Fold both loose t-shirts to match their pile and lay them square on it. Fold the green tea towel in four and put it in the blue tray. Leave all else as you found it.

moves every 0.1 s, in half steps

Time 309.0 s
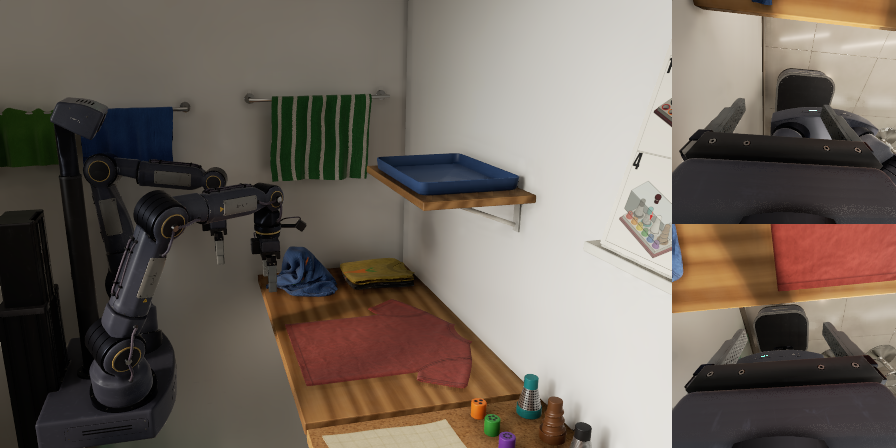C516 R450647637500600500522500402110e399584578 L407647692500600500522500402110e330578687

R498498500 L498498500
B503498500
B509491500
L500500498 B518483500
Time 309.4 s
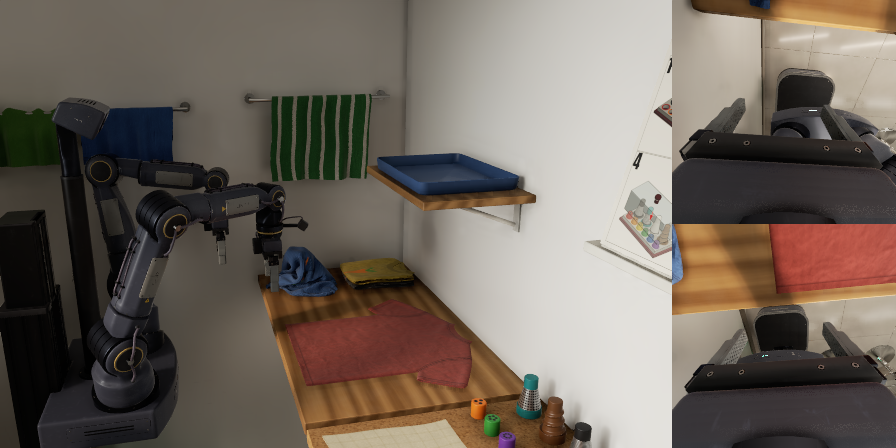C516 R453647636500600500522500402110e401584577 L410647691500600500522500402110e332578686

B527474500
B535467500
B539462501
B544458501
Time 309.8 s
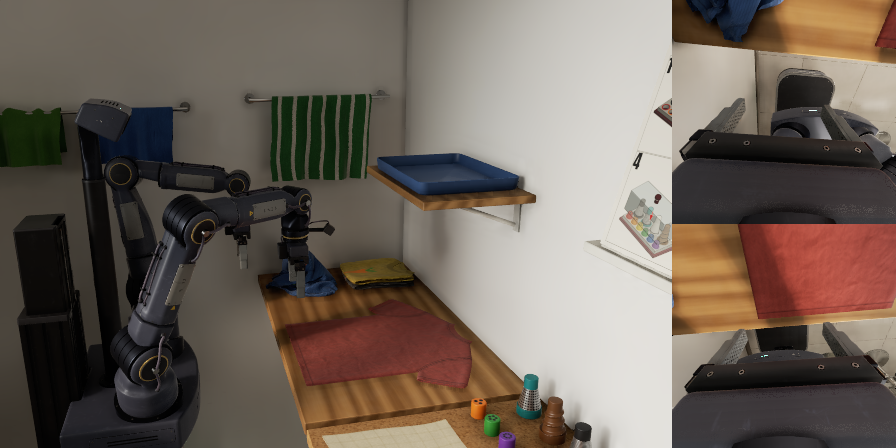C516 R469647626500600500522500402110e417584567 L426647681500600500522500402110e348578676

B545457500
B547456500
B545457500
B541460500
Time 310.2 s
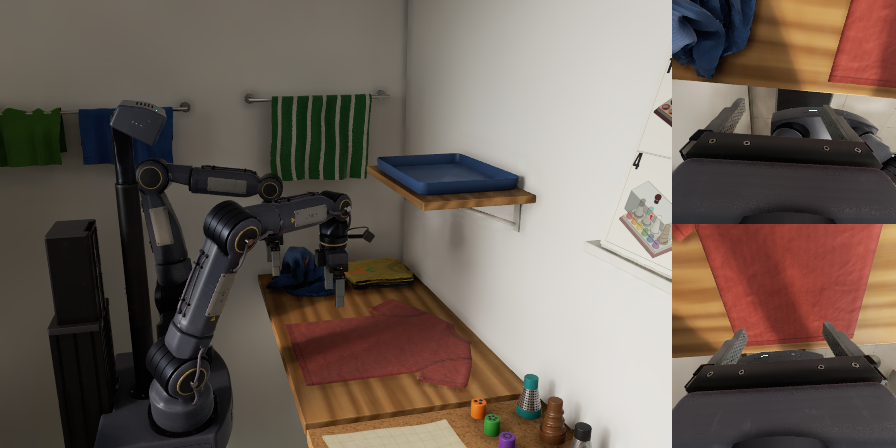C516 R495647611500600500522500402110e441584553 L452647665500600500522500403110e372578662

B536466500
R496498500 B529473501
B521480501
B512488500
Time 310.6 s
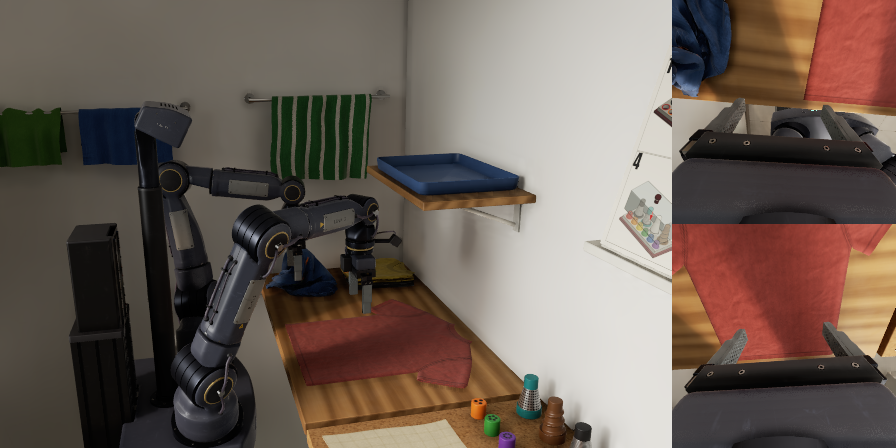C516 R509647602500600500522500403110e456584544 L466647657500600500522500403110e387578652

hold
hold
hold
hold
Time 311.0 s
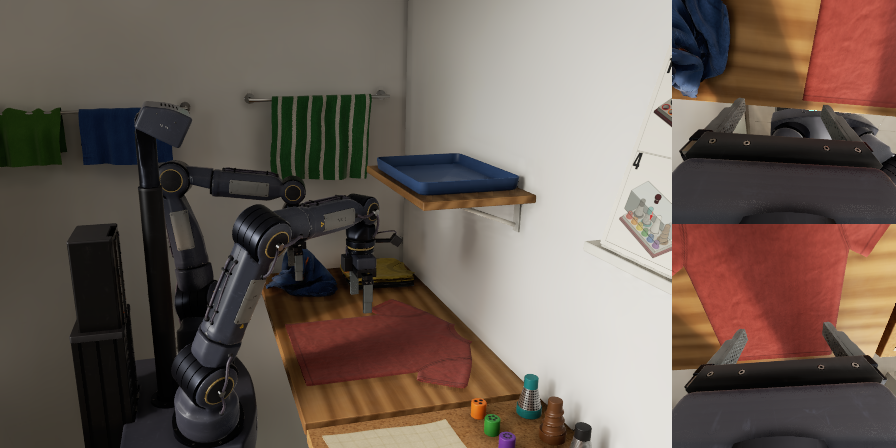C516 R509647602500600500522500403110e458584543 L466647657500600500522500403110e388578651

hold
hold
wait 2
L502496502498500498500
L508490505496498496500e500502516
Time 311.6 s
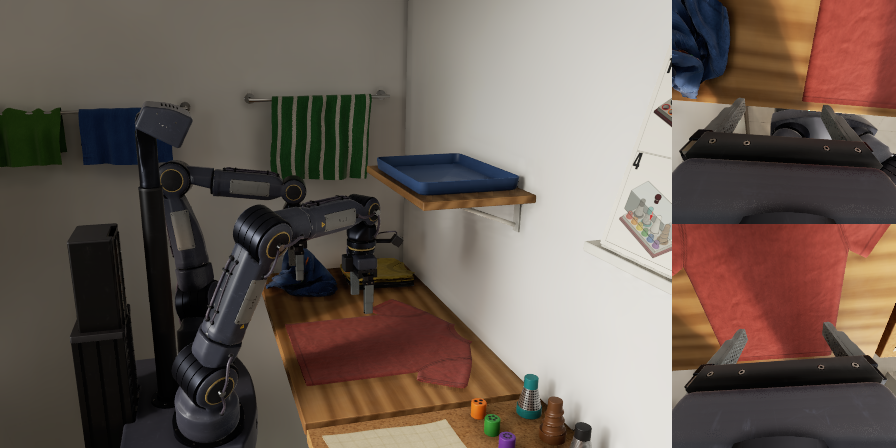C516 R509647602500600500522500402110e458584543 L467646658501600499523499403110e388578652

L515484510493494493500e501504530
L522478516489492491500e504504541
L530474523487492489500e507506549
L535474528485490490500e515510556
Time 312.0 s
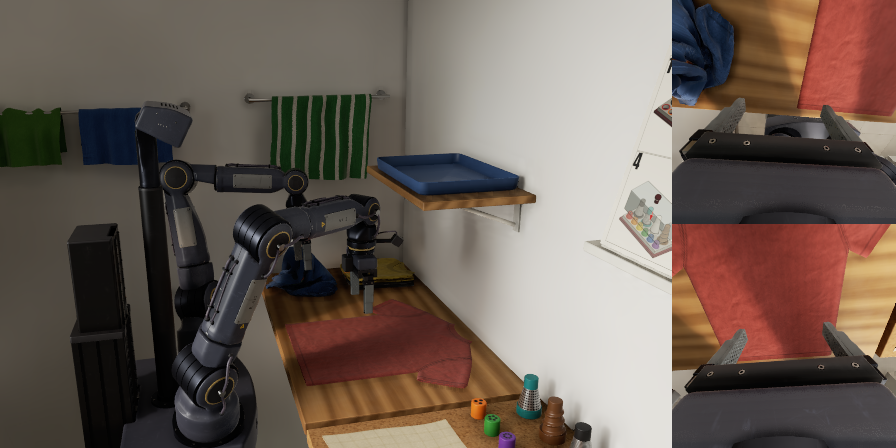C516 R509647602500600500522500402110e458584543 L472642662508599491528489405110e389579660

L543478532483486490500e524514563
L553484537481484492500
L560494540480484496500
L564506541484482500500e560520560
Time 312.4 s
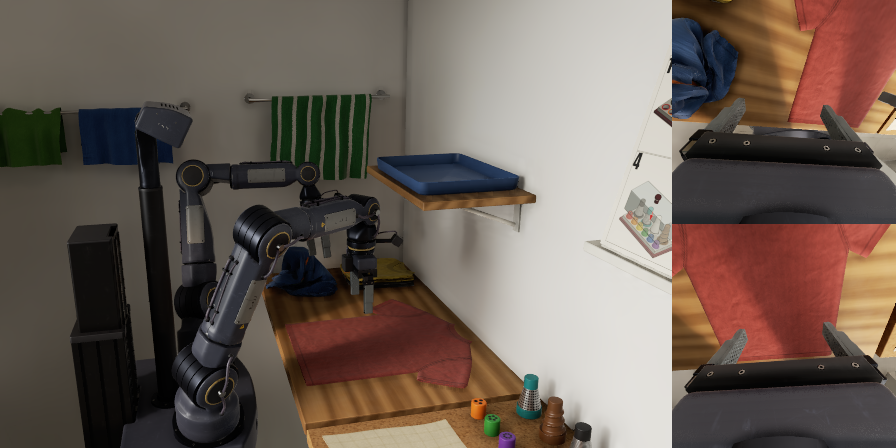C516 R509647602500600500522500402110e458584543 L484639671514597478538474411110e397583675

L569518535486482503500e570520545
L575528530489484505500e583520536
L580540528495482510500e592524527
L577546518501484512500e595524512
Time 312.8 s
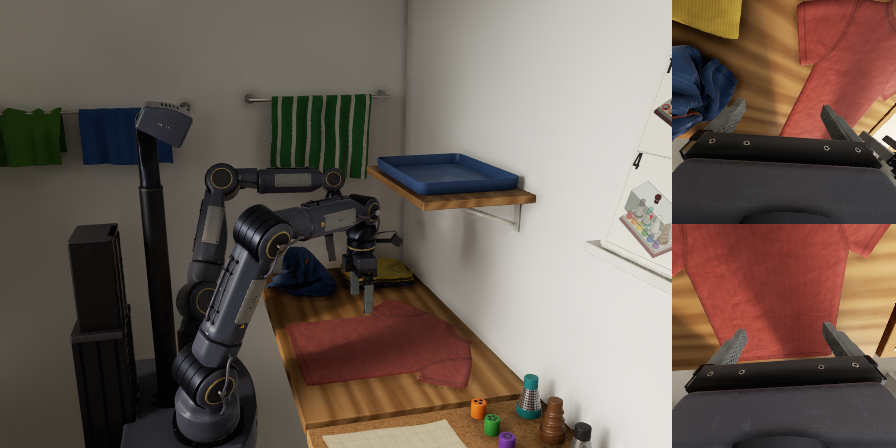C516 R509647602500600500522500402110e458584543 L501647677511596473551472419110e414588683

L575550510507484513500e599524496
L572548501511486513500e594522481
L567544495515488512500e590520469
L561540492519490510500e580518460
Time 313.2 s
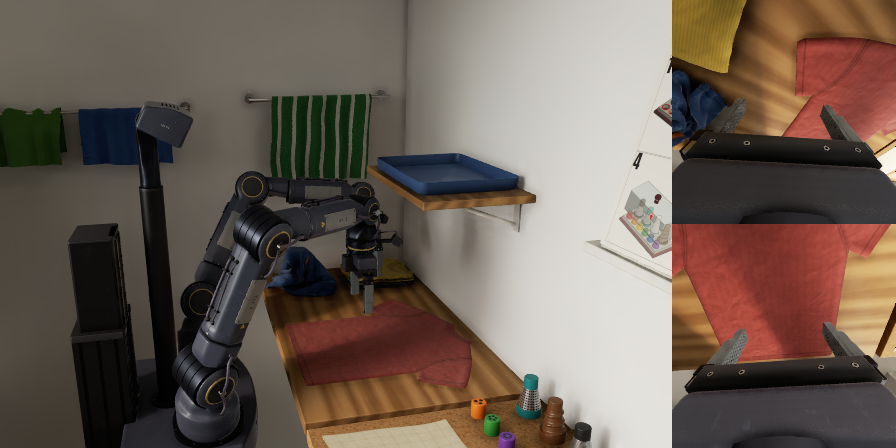C516 R509647602500600500522500402110e458584543 L517657678503598482561484422110e435593680

L551532489520492506500e567516456
L546526486520494504500e557516455
L538518486518496502500e546514458
L527510487514498501500e536510463
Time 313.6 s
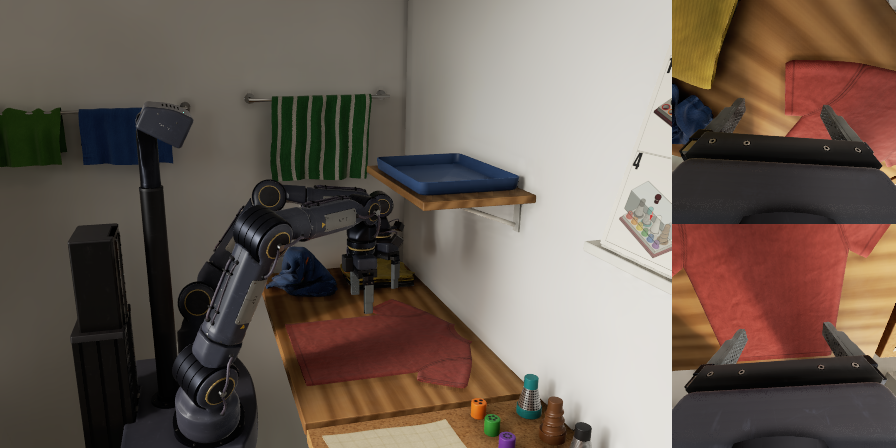C516 R509647602500600500522500402110e458584543 L526663675500600496565497424110e447596671

L519504492510498501500e525508472
L511502495506498501500
hold
hold
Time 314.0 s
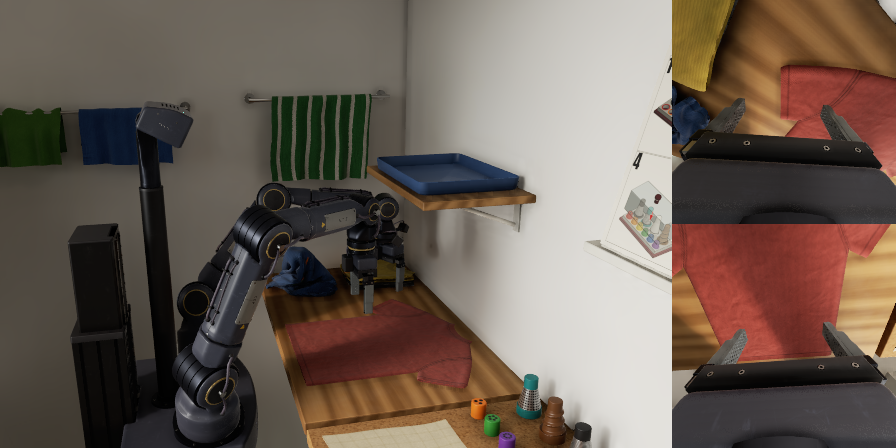C516 R509647602500600500522500402110e458584543 L528663674500600500565500424110e451597667

hold
hold
hold
L496498498
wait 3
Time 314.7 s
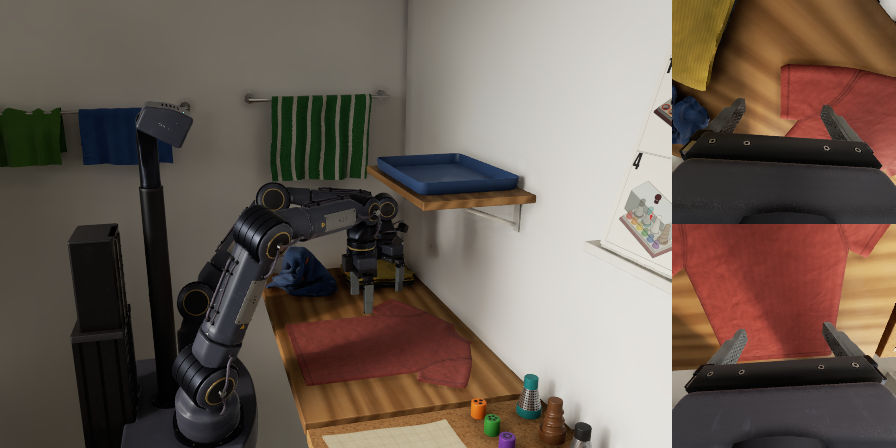C516 R509647602500600500522500402110e458584543 L528663674500600500565500424110e451597667

R483502504500498500496 L500498498500500500496
R467508509500494500487 L502498498500500500487
R448512515500492500500 L506500499
R438516522500490500478 L508502501500498498485
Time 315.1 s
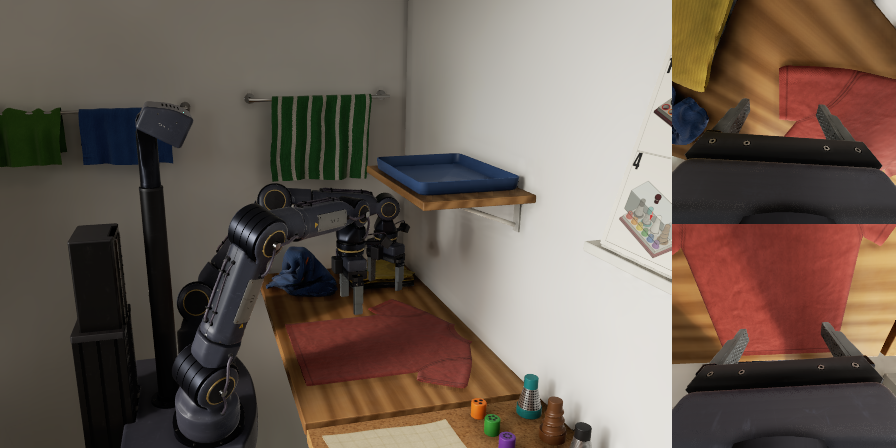C516 R501649605500600500527500404099e455583542 L529663674500600500566500424090e452598667

R433522527500488500500 L510506501
R433524529500488500487 L510506499500498500491
R437524532500488500500 L508508499500498500500
R442526534500488500491 L508508499502498500490
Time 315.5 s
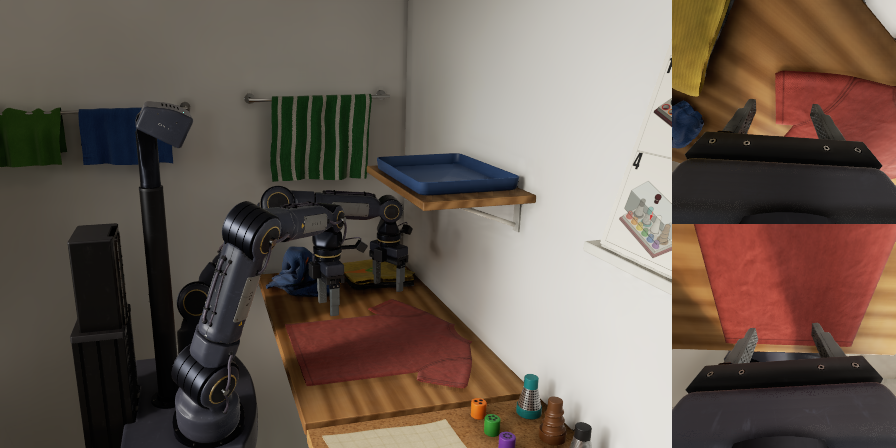C516 R487655612500600500535499406072e452582543 L532665674500600500567500426072e454599666

R444528539502486500500 L508510499502498500500
R448530541502486500490 L508510499500498500490
R451532543500484500500 L508510501
R455534544500484500490 L508514501500498500490
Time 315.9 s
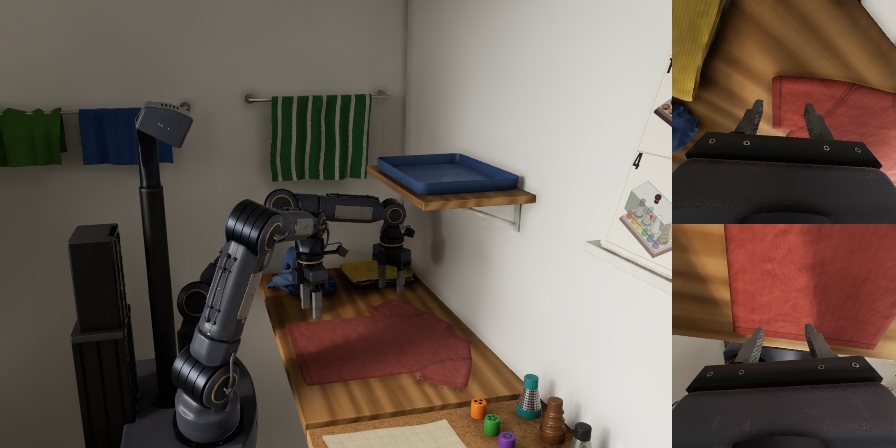C516 R477662621500600500546500411052e453582548 L534668674500600500568500426052e456601666

R457536548500482500500 L508516499
R459536550500482500491 L506518499500498500491
R463538551502484500500 L506518501
R467538547502486500495 L506520501500498498496
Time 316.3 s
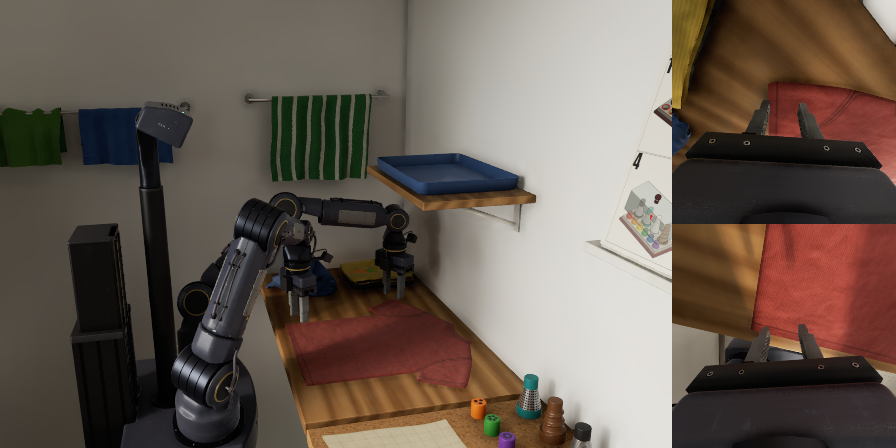C516 R468670632500600500556500417036e455584558 L536672675499600500569500427036e458603666

R476530538500488500500 L504514500
R483522528500490500500 L502510498
R490510515 L500504498
hold
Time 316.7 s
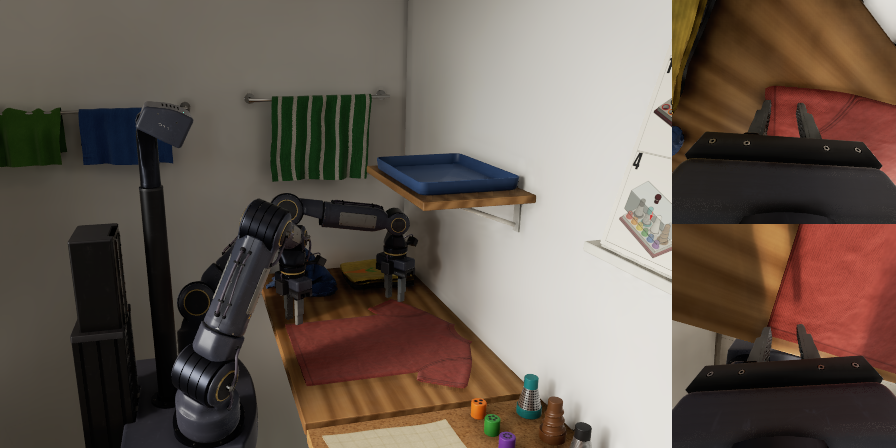C516 R465674637500600500561500421035e456586565 L537674675500600500569500428036e459604666

hold
hold
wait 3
R498498496
hold
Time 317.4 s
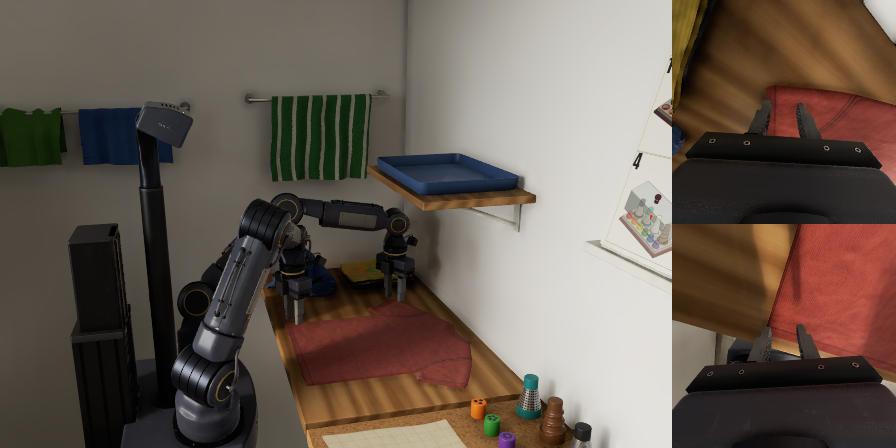C516 R465674637500600500561500421035e456586565 L536674675500600500569500428036e459604666

hold
hold
R500506498 L500506498
R500512496 L500512498
R500516496 L498516498
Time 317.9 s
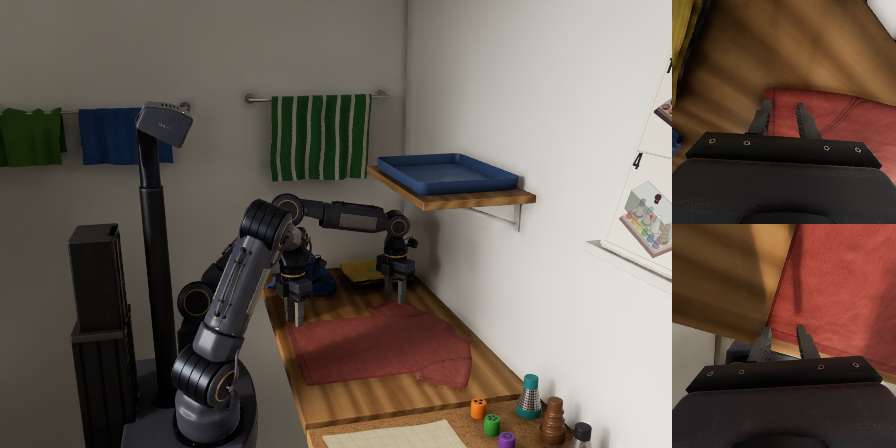C516 R466676636500600500561500421035e457586565 L537676675500600500569500428036e459604666

R498514496 L498514498
R498508496 L498508498
hold
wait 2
R498500500 L498500498
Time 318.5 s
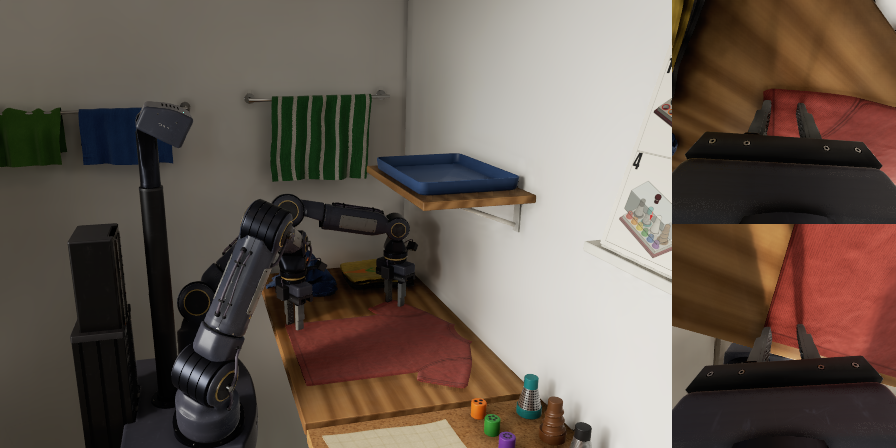C516 R466678636500600500561500421035e457586565 L537678674500600500569500428036e460605666

R498502500 L498502498
R498504500 L498504500
R500506498 L498506500
R500506498 L498506498
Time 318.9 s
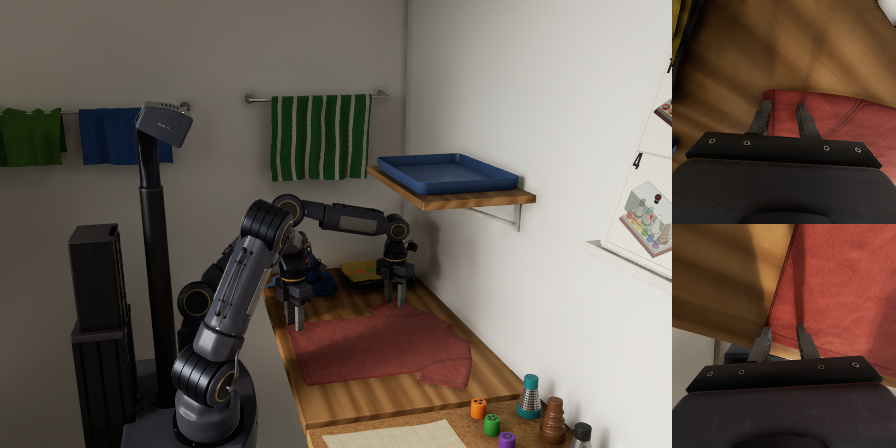C516 R466679636500600500561500421035e457587566 L537678674500600500569500428036e460605666

R498506498 L498506498
R498506498
hold
R498504498500500500495 L498506498500500502494
hold
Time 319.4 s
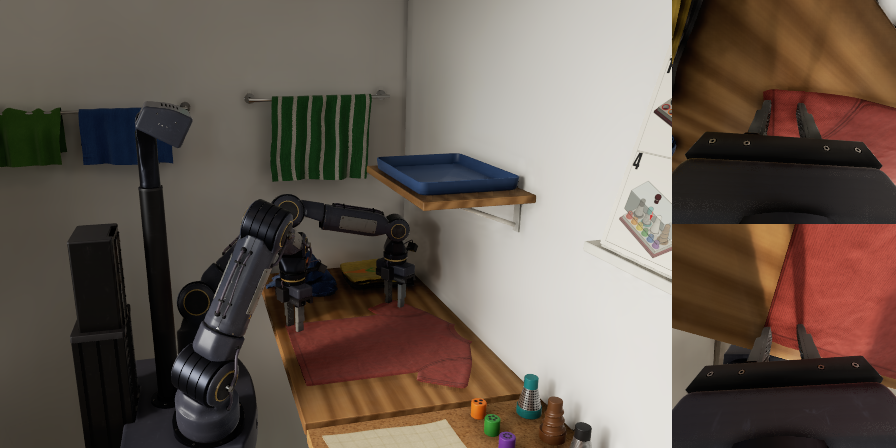C516 R466679636500600500561500421035e457587566 L537679674500600500569500428036e460605666

L498504498
hold
hold
hold
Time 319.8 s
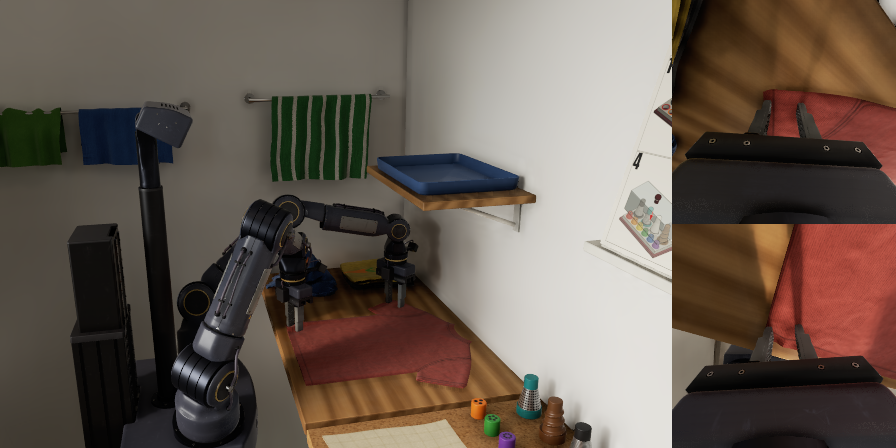C516 R466679636500600500561500421031e457587566 L537679674500600500569500428036e460605666

hold
hold
R500504498500500500496 L498504498500500500497
R500504496 L500504498
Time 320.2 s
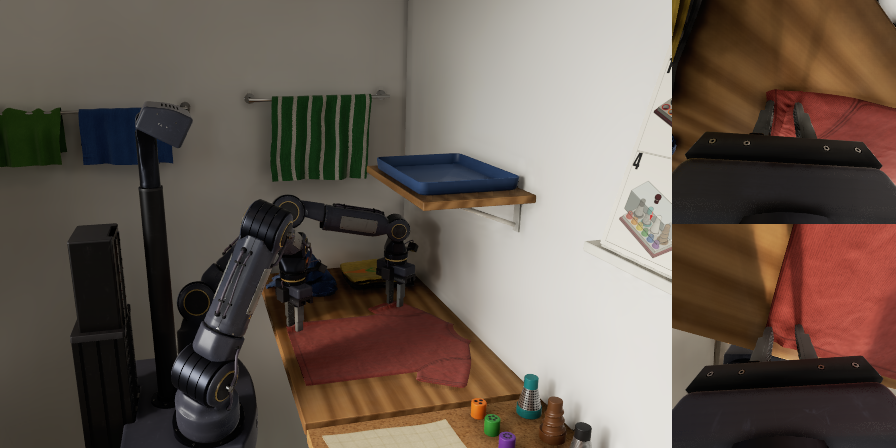C516 R466679636500600500561500421031e457587566 L537679674500600500569500428027e460605666

R501504494500500500490 L500504496500500500495
R503506494500500500490 L503504494
R503504492 L503504494500500500496
R503504494500500500497 L503506494
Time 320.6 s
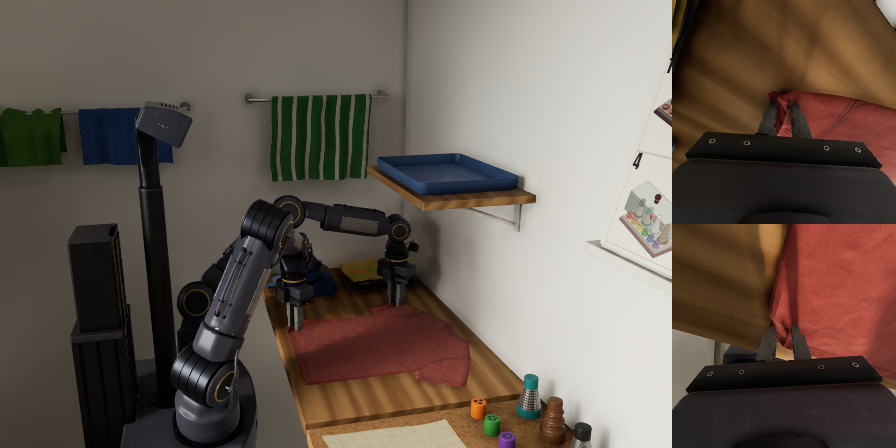C516 R466679636500600501561500421021e457587565 L537679674500600500569500428019e461606666

R503504494498500500493 L503504494500500500496
R503504494 L503504494
R501506492500498500497 L503504494498500500496
R503504492 L503504494
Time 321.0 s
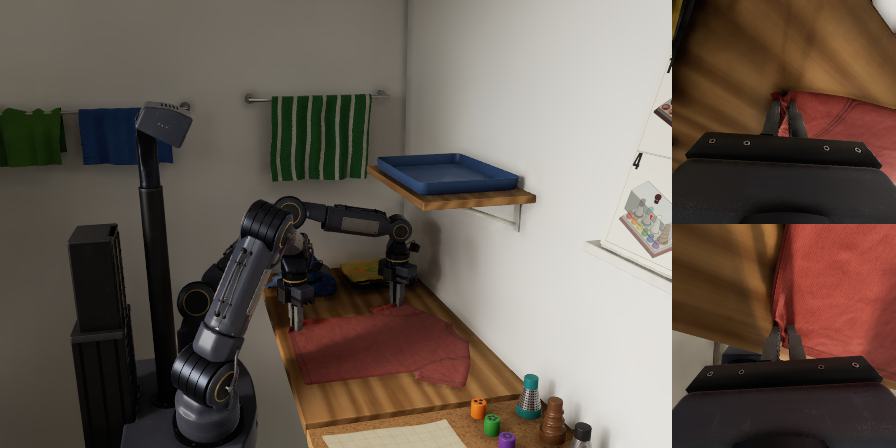C516 R467679635500600500561500421011e458586564 L538678673500600500569500428011e461606665

R503504492500500500497 L503506494500500500497
R503506492
R503506492498500500497 L501504494500500500497
R503504492498500500500 L503504494
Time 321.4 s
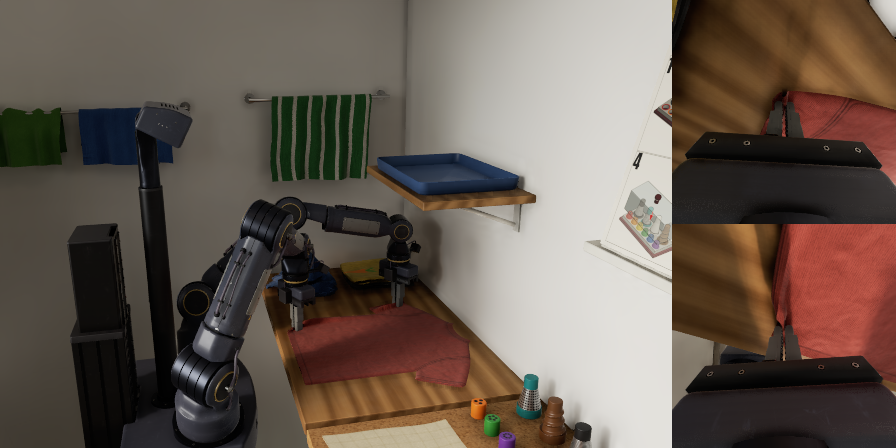C516 R467679634500600500561500421003e458586564 L539679672500600500569500428004e462606665

R503504492 L503506494
R503506492 L503506494
L503504494
L500504496500500500490
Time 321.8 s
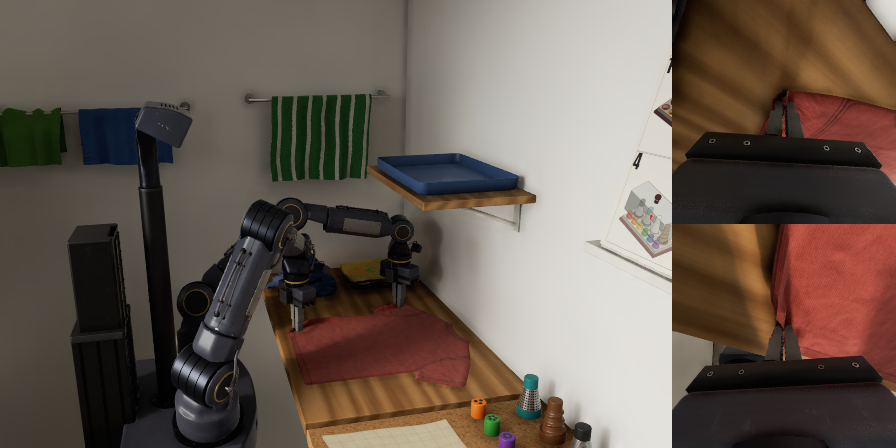C516 R468679633500600500561500421003e458586563 L539679672500600500569500428004e463607664

R501504494
L498506498
hold
L498504498
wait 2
R498502498502502500500 L498496496500504498500
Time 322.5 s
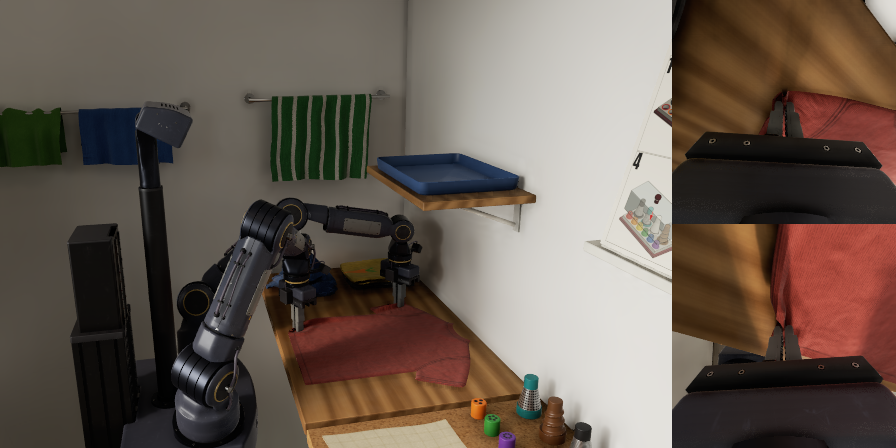C516 R468679633500600500561500421003e458586563 L539679672500600500569500428003e462607664

R498496496504506498500 L498484496504508498500
R498490496506508499500 L499470494506512497500
R498486496508510499500 L501460490508514497500
R498484496510512499500 L501456488511516495500
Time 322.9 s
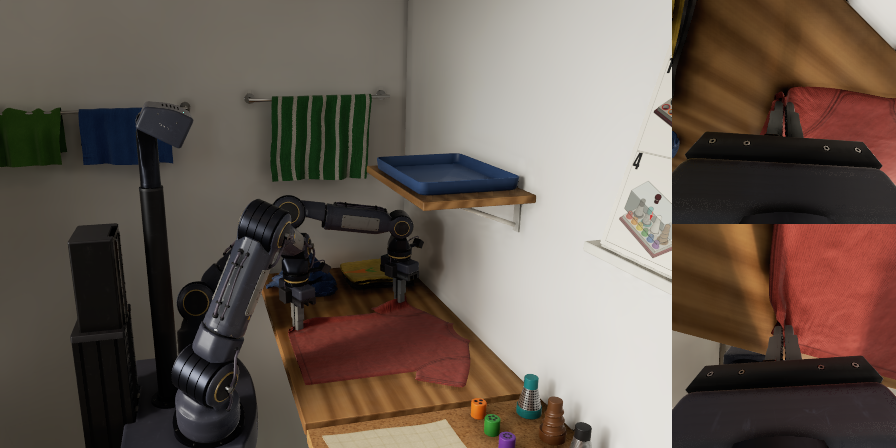C516 R468677633501600505557503418003e456585560 L539673670502600505563502422003e461605663

R499484494512512499500 L502458484511518495500
R499486492512514499500 L502458478510518497500
R501488492510514501500 L505464472510518497500
R501490490510512501500 L505468468512518497500
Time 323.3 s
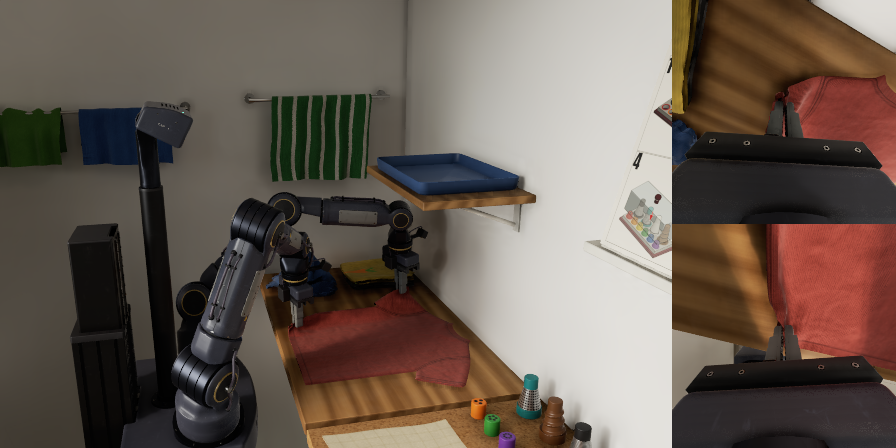C516 R468674631502599513548510413003e454583554 L541665666506599512552507415003e459602659

R501490490510512499500 L506470464510518497500
R501490490510512499500 L506472462510518499500
R501492490510512501500 L506474462510518499500
R501492488510512501500 L506478460510516499500
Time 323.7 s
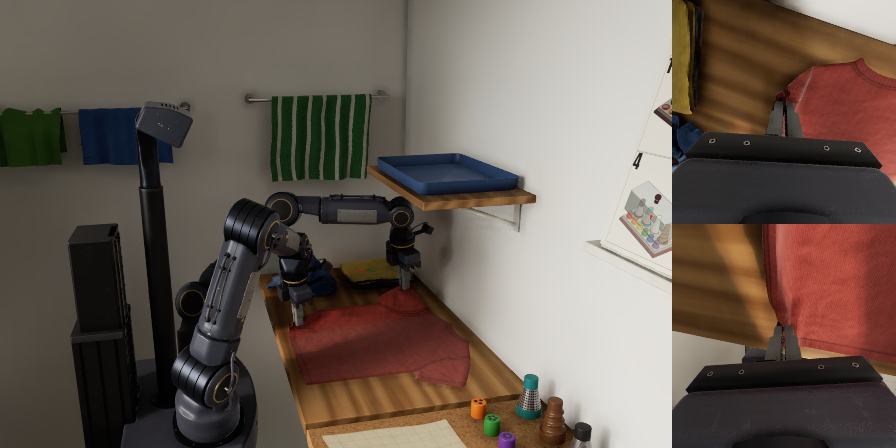C516 R469672629503598520541517410003e451582548 L542659659509598519541514410003e459600653

R499492488510512501500 L508480459510516499500
R499494488510512501500 L508484459510516499500
R501496488510512503500 L506488458510516499500
R501496488510512503500 L506490456512516499500
